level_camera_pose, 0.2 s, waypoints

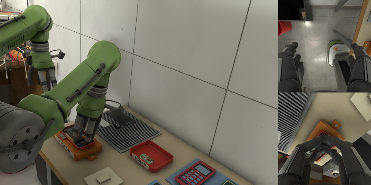R -122 419 599, -19 98 1, -16 -2 -99, 0, tips 18 -5 146, 18 5 146, -18 4 146, -18 -4 146. L -322 379 818, 0 100 0, 68 0 -73, 126, tips 18 74 147, 18 -74 147, -18 -74 147, -18 74 147. Base. Camera 1205, 4 40 92, 99 -10 0
R470605400481598501484498401000t500500500i500500500m500500500r500500500 L419595454500600500568500427126t500500500i500500500m500500500r500500500 B500500500

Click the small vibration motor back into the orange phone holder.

R470606400481598501482498402000t500535473i500453457m500453457r500546458 L419595455500600500568500426126 B500499500
